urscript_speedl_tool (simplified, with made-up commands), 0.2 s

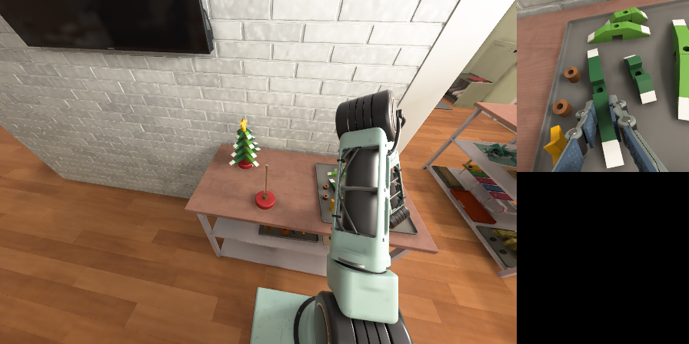R 391 657 475, -4 71 70, 100 1 4, 20. Base. Camera 686, 0 71 71, 100 0 0

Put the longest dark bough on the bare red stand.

speedl(in_tool([0.046, -0.001, -0.041, 0.00, 0.00, 0.00]), a=5)
rq_move(255)
set_base([0.000, 0.000, 0.00])
